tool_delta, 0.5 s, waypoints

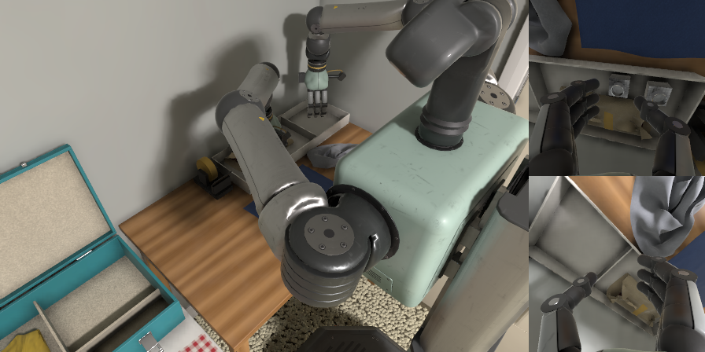R 154 747 1123, 1 100 -1, 7 -1 -100, 59, tips 0 -39 145, 23 38 146, 0 38 146, -23 38 146. L -2 802 957, 12 98 15, -70 19 -69, 51, tips 0 35 145, 23 -33 146, 0 -34 147, -23 -34 146. Base. Camera 886, -2 69 72, 100 3 0

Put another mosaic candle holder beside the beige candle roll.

R500500500500500500499t500500500i500500500m500500500r500500500 L528530474498503519506t500504500i500498500m500498500r500498500 B500500500
